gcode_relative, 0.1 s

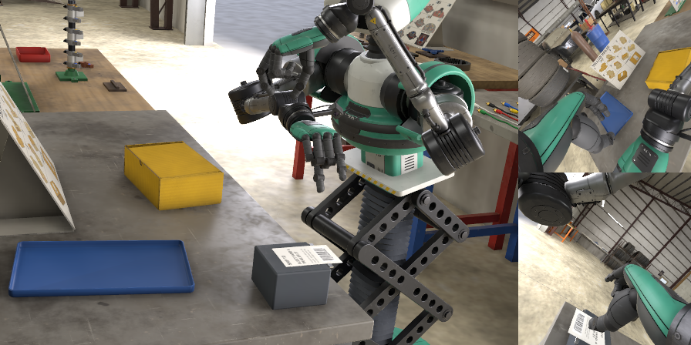R 457 351 207, 9 57 -82, 12 81 58, 53, tips 15 1 125, 15 95 127, 6 43 74, -10 40 66, -21 39 60. L 521 252 361, 8 -5 -100, -79 60 -9, 29, tips 14 -25 124, 23 -69 125, 6 -69 125, -10 -40 66, -21 -39 60. Base. Camera 1296 1407 688, -51 -79 -34, -86 51 9

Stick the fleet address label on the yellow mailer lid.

T1 G91 G1 X0.0 Y0.0 Z0.0 A0.0 B0.0 C0.0 S48.9
T1 M100 (thumb) 0.1 2.4 0.3
T2 G91 G1 X0.0 Y0.0 Z0.0 A0.0 B0.0 C0.0 S28.9
